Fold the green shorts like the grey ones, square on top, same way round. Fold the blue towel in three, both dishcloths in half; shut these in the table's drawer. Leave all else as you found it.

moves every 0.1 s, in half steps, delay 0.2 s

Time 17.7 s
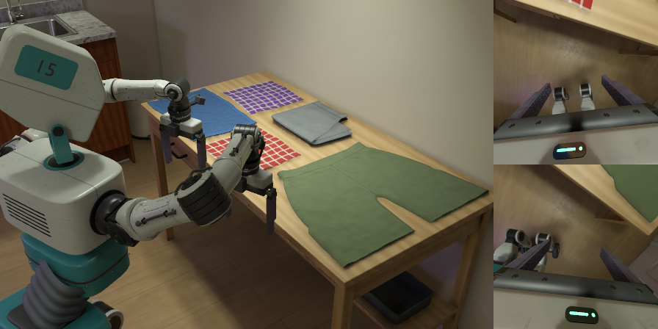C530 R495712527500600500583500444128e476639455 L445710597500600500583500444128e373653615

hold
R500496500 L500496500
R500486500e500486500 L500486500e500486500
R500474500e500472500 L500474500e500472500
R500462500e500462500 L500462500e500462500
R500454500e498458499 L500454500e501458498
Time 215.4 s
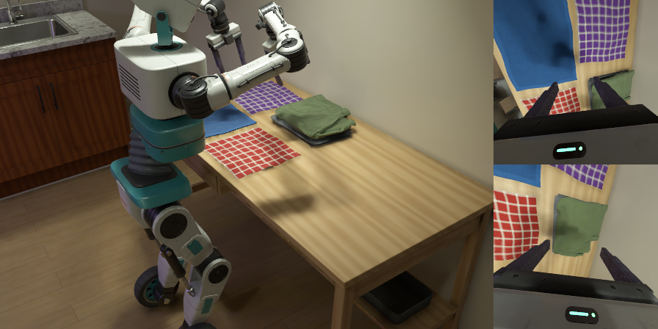C530 R540675706535591523576458550128e530626618 L482683737522596514581474553089e399612760

B455500499
B450500499
B453500500
B464500500
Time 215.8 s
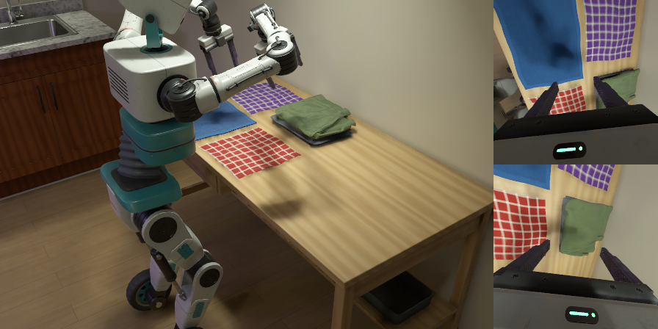C530 R530675700535591523576458550128e519626611 L472683731522597514581474553089e389612754

L503502503499500502500 B480500500
B495500497
L504504501 B500500490
B498500480
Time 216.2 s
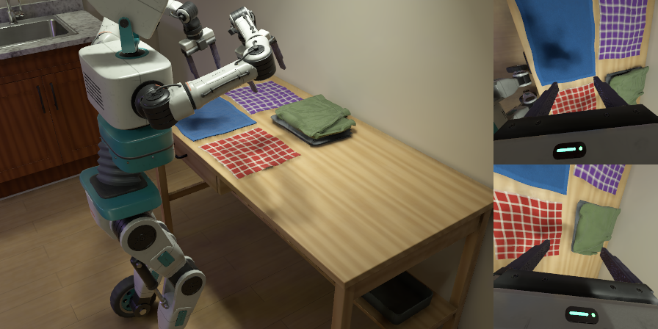C530 R515675691536590523576457549128e505626602 L458683722522596514581473553089e376612745

R499498497 L499498497 B493500469
B490500459
R501500498 L503500499 B487501451
B486501443
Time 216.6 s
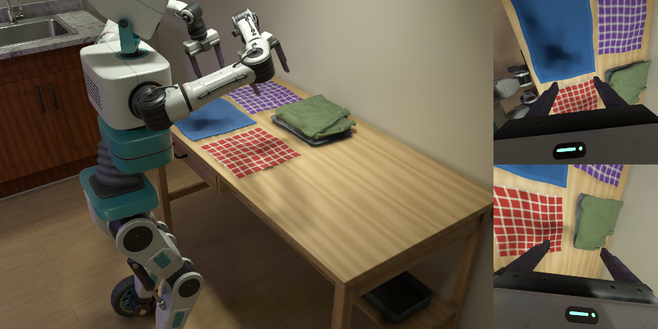C530 R519675684537591521579458545128e503626596 L463683718522597513584474548089e382612745

R499500497 B484501436
B483501430
R501500498500502500500 L501500498 B482501425
B482501422
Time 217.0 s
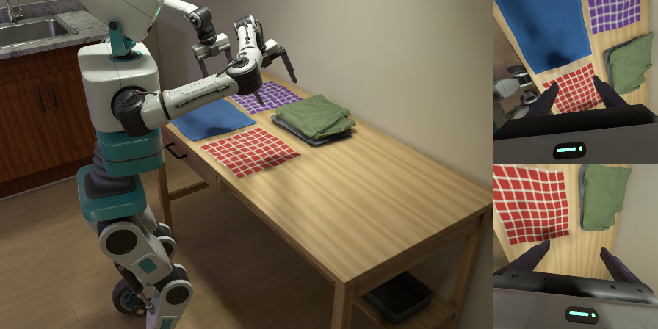C530 R523675659540591514585458531128e493626575 L474683702524597509591474533089e399612743

B481501421
B481502422
B482502423
B483501425
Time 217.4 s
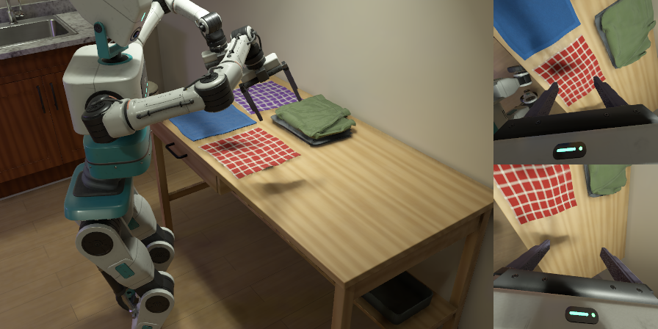C530 R522675624542591505590458510128e473626550 L484683678525597503596475511089e421612735

R500500500 B483501429
B484501435
B486501443
R501500503 L499500502 B489500451
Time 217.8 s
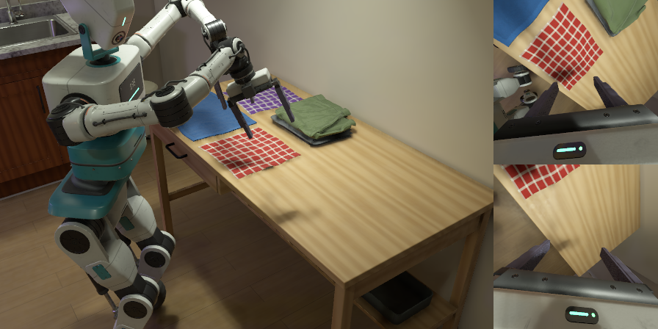C530 R513675592542591495590458489128e448626530 L488683653525597497596475489089e440612723

B491500459
B493500468
R499500502 L501500503 B495500478
B497500489
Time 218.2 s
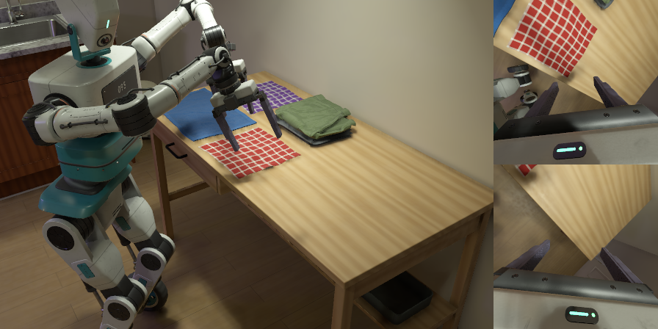C530 R502675572541591488587458475128e429626521 L488683635525597493593474474089e451612712

R501500503500498500500 L501500503 B495500498
R501500503 L499500502 B488500501
R499498502500500500500 B476500500
B463500500
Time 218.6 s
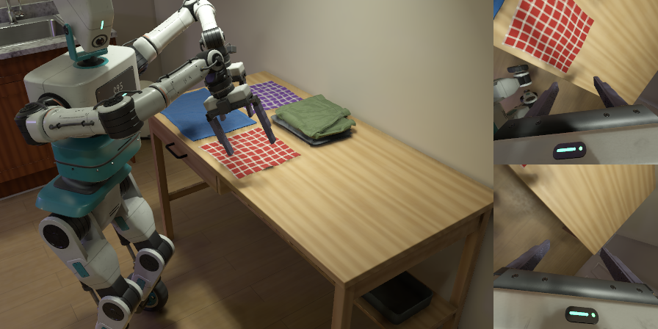C530 R499675567540591487586458472128e423626519 L487683631524597492592474470089e453612709

B453500500
B445500500
B440500500
B436500500
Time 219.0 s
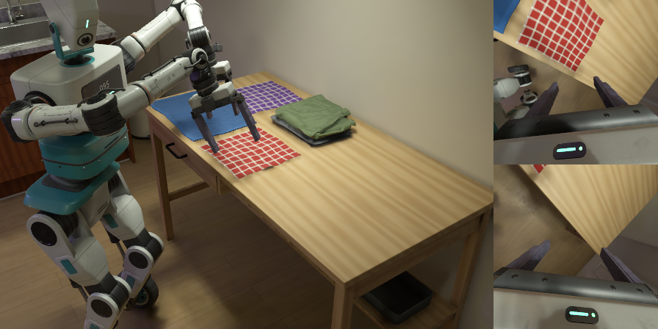C530 R485675572540591487586458472128e410626524 L473683636524597492592475470089e439612714

B435500500
B437500500
B442500500
B448500499
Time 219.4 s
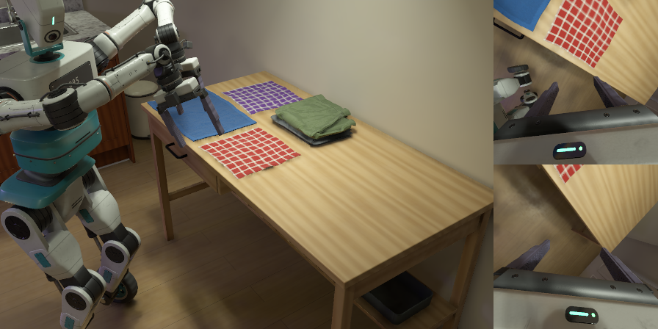C530 R456675582540591487586458472128e377626535 L443683646524597492592474470089e406612726

B456500499
B467500500
B478500501
B490500501
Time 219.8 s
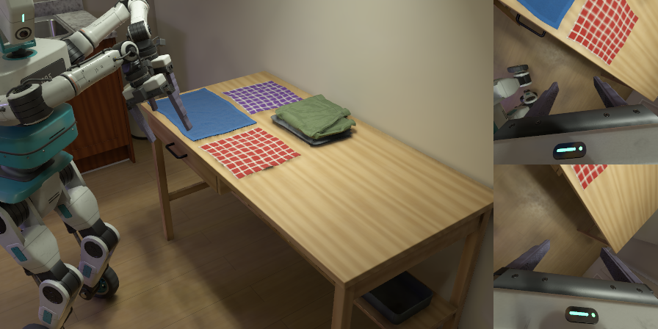C530 R437675588541590487586457472128e362626540 L425683653525597492592474470089e391612731

B497500504
B499500512
B496500523
R499500504 L499500504 B492500533
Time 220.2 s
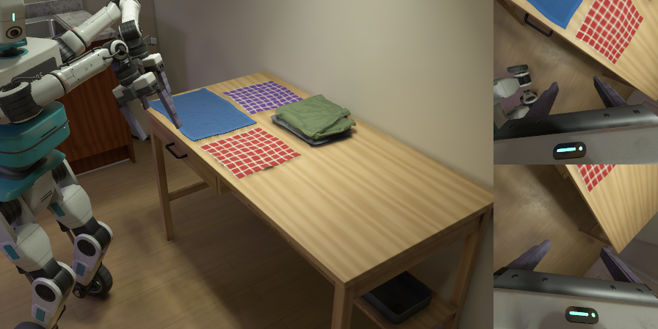C530 R432675591541591487586458473128e357626543 L419683656525597492592474471089e383612734

B489500543
B487500552
R499500502 B486499560
B485499566
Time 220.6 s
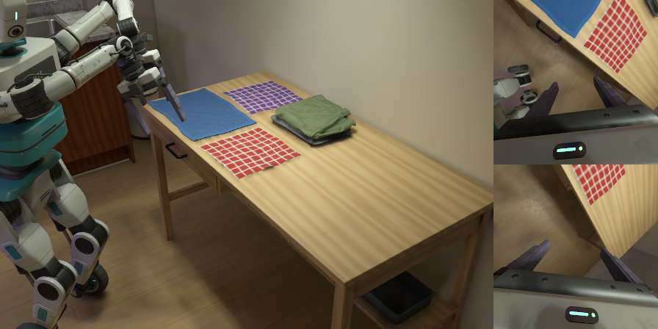C530 R433675605541591491589458481128e363626550 L414683668525597495594474480089e372612742

R499498502 B484499571
L499500502 B483499575
B482499578
B482499580
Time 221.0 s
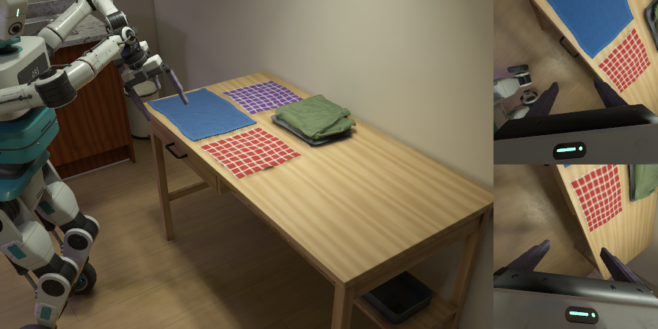C530 R430675634542591499591458499128e373626566 L400683691526597499597474499089e344612756

B482498579
B482498577
B483499574
B485499570
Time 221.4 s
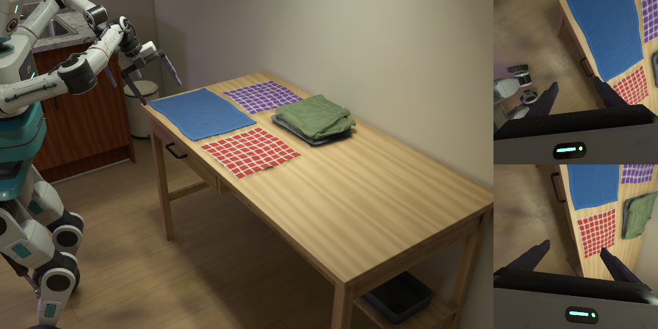C530 R420675667541591509588458520128e380626588 L376683716525597505594474522089e307612766

L500500500 B486499564
B487499557
R501500498 B489500549
B491500540
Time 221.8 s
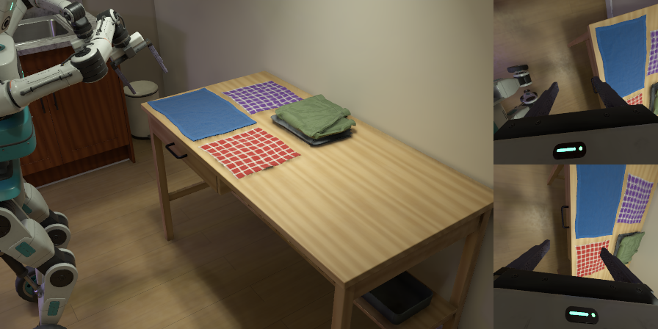C530 R404675694538591518582458539128e382626608 L351683733523597511587474541089e272612766

R503502499 L503500499 B493500530
B495500520
B498500510
R503500499 L503500499
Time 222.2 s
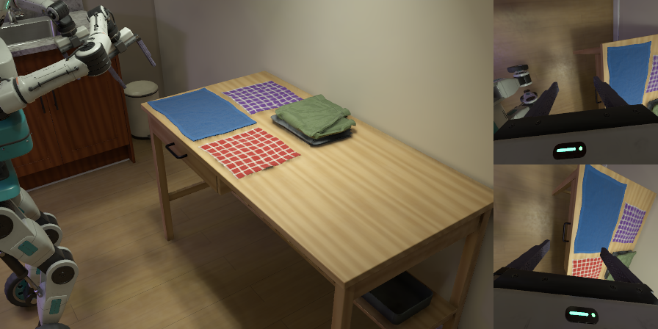C530 R391675709536591523576458549128e381626621 L334683740522597514581474553089e251612762

R503500499
hold
hold
hold
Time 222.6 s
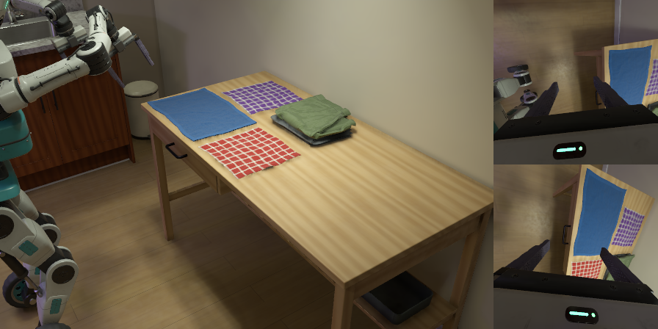C530 R391675710535591523575458550128e381626621 L333683740521597514581474553089e250612762

hold
R505538493505500493487
R507578486509500486474
R509596482510502484500
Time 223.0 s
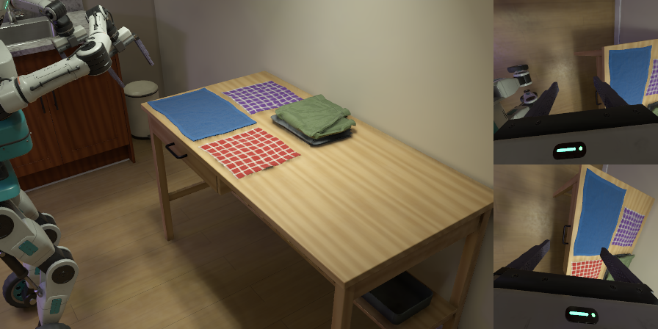C530 R391676710536590524575457550128e381626621 L333683740521597514581474553089e250612762

R508592484510502484474
R506590483511500483500
R507590481511500483487e511544481
R507592481510500484500e507542488
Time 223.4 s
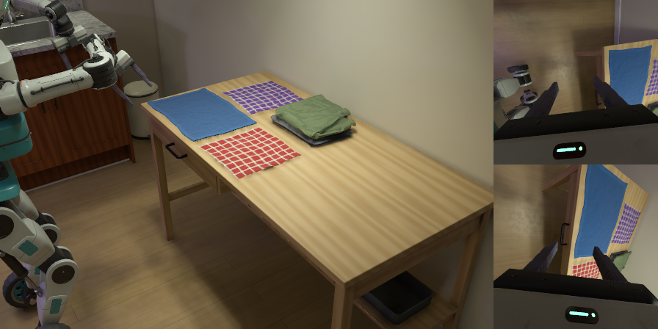C530 R393696706547583530570444545089e386635615 L333683740521597514581474553089e250612762

R508590484509502486492
R512580490509500488500
R519568494509500488492
R521566495506500489500
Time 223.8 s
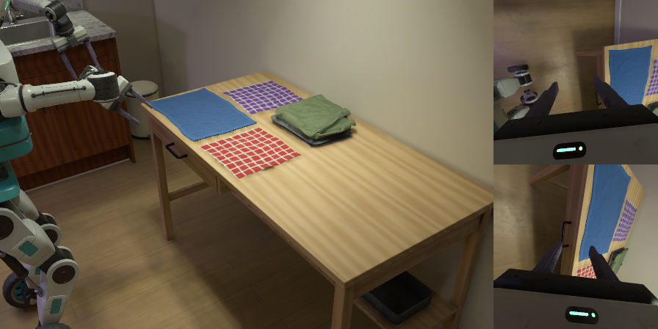C530 R394716702556575536563433540068e388645612 L333683740521597514581474553089e250613762

R520566497506500489492
R522566497506500489500
R520564497506500489491e493538502
R520564497506500489500
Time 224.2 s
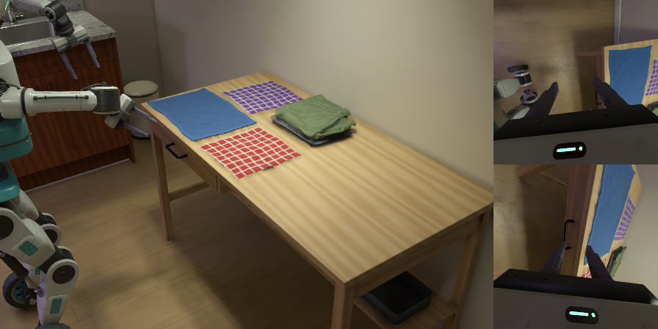C530 R399730701562568540557426536052e387656611 L333683740522597514581474553089e250612762

R520566497508500490492
R520568497507500492500
R518560496505500491500
R511536498
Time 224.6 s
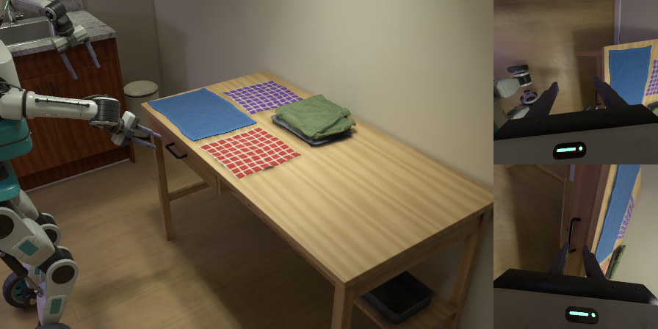C530 R404745701567561543551420532035e385666612 L333683740521597514581474553089e250612762

hold
hold
hold
hold
hold
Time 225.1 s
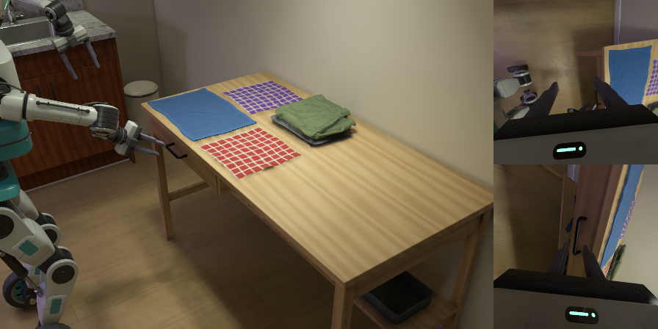C530 R406751700569558544549418531035e383672612 L333683740521597514581474553089e250612762

hold
R503500499
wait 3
R513510511
R529522521
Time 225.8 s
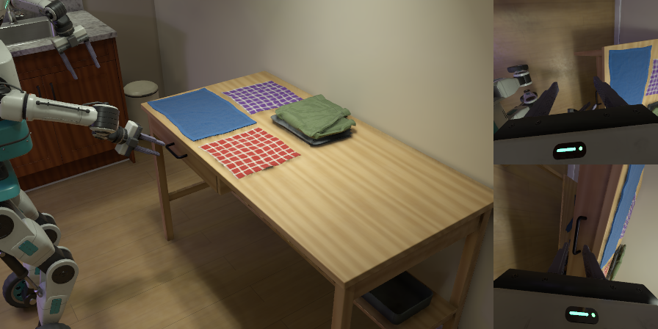C530 R406751700569558544549418531035e383672612 L333683740521597514581474553089e250612762

R533528525e490508522
R534528523500500500497
R533528525
R532528522500500500495
